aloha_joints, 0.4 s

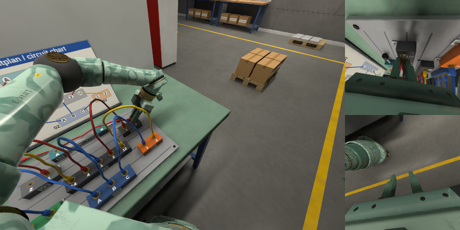R joints 136 90 -119 129 137 -120 31, 331 -398 178, 1 1 -100, 75 -66 0, 34. L joints 100 24 -118 73 -130 133 -52, 473 273 67, -42 49 -76, -76 -65 1, 13. Torso joints 341. Base. Head 12 47. Camera 142 16 497, 66 14 -74, 21 -98 0
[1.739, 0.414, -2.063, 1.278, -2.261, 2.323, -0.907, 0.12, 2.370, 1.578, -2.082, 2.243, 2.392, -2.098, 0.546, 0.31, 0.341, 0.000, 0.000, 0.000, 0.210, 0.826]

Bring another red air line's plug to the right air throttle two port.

[1.733, 0.397, -2.063, 1.253, -2.261, 2.317, -0.912, 0.00, 2.370, 1.576, -2.082, 2.241, 2.392, -2.097, 0.545, 0.31, 0.341, 0.000, 0.000, 0.000, 0.208, 0.826]
